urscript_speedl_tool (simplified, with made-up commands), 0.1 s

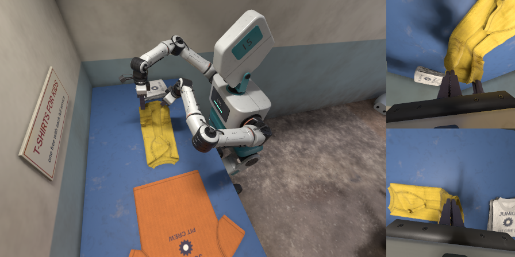R -233 708 755, -7 100 -2, -25 0 97, 3. L -120 707 794, -46 80 38, -51 11 -85, 2. Base. Camera 858, 6 76 65, 100 -8 0

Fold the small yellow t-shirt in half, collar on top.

right: speedl(in_tool([-0.003, -0.104, -0.049, 0.00, 0.00, 0.00]), a=5)
right: rq_move(255)
left: speedl(in_tool([0.033, 0.072, -0.092, 0.04, -0.08, -0.02]), a=5)
left: rq_move(255)
set_base([0.000, 0.000, 0.00])
